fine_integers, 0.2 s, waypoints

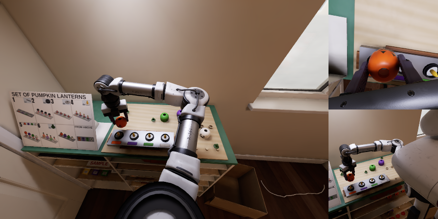R 676 193 990, 1 -1 -100, 24 -97 1, 57. Base. Camera 253 -8 1449, 73 -7 -68, -9 -100 0
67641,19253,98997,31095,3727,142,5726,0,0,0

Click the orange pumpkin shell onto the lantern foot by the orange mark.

64622,21342,98097,30815,5619,151,4748,-15,-14,1
